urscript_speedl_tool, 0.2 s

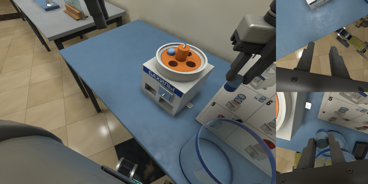R 238 214 213, 0 100 0, 96 0 -29, 25. L -77 114 288, 17 98 1, 5 0 -100, 30. Base. Head 24 52. Camera 446, 0 79 62, 100 0 0

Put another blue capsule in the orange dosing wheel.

speedl(in_tool([0.077, -0.055, -0.035, -0.03, 0.06, 0.00]), a=5) # right
rq_move(220) # right
speedl(in_tool([0.000, 0.000, 0.000, 0.00, 0.00, 0.00]), a=5) # left
rq_move(185) # left
set_base([0.000, 0.000, 0.00])
set_head([0.00, 0.00])
